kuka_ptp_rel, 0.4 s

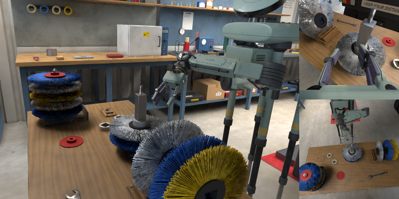R joints -78 105 74 135 122 97 -95, 696 162 202, 63 51 -59, 63 -78 0, 54. Torso joints 573. Base. Camera 1054 1009 502, -32 -90 -31, -95 32 4

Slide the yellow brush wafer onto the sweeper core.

PTP_REL {A1 -19.86, A2 -7.59, A3 -6.93, A4 0.89, A5 -2.65, A6 -14.29, A7 22.88}
GRIP(34.3)
